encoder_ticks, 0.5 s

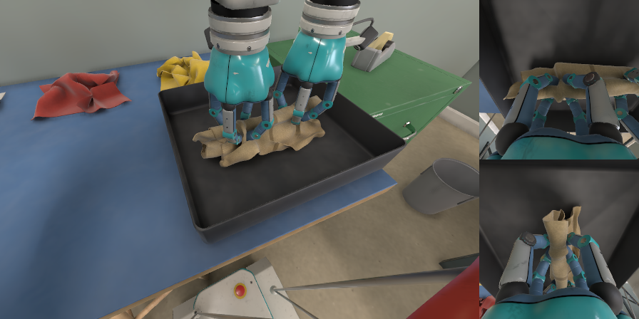R joints 48 59 -63 125 67 -86 -61, 338 -241 49, 0 0 -100, -69 72 1, 14, tips 0 -14 121, 11 0 121, 0 13 122, -13 0 122. L joints 77 -4 -77 73 -109 86 45, 337 -126 53, 0 0 -100, 69 -72 0, 13, tips 0 16 121, 10 0 121, 0 -10 121, -14 0 121. Torso joints 467. Base. Head -26 52. Camera 145 -33 253, 56 -27 -78, -44 -90 0
2590,2723,1326,3476,2808,1066,1359,14,0,-14,121,11,0,121,0,13,122,-13,0,122,2921,2000,1170,2884,810,3024,2565,13,0,16,121,10,0,121,0,-10,121,-14,0,121,467,0,0,2048,1755,2635

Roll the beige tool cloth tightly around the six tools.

2616,2732,1346,3480,2847,1047,1356,1,0,-13,121,7,0,120,0,9,121,-8,0,121,2944,2008,1191,2886,828,3043,2559,1,0,11,119,-1,0,116,0,0,116,-3,0,117,467,0,0,2048,1755,2635
